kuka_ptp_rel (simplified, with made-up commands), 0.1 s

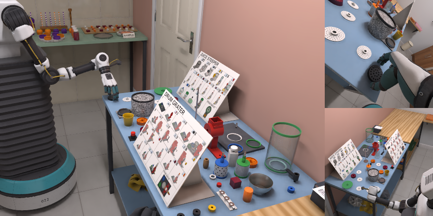R joints 19 4 85 -34 -98 84, 455 -361 20, 0 0 -100, 0 -100 0, 68, tips 15 6 124, 24 89 126, 6 88 126, -10 40 66, -21 39 60. Torso joints 332. Base. Camera -221 -1973 822, 48 75 -45, 85 -52 4

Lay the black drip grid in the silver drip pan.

PTP_REL {A1 -0.02, A2 0.03, A3 -0.11, A4 0.04, A5 0.10, A6 0.07}
GRIP(68.2)
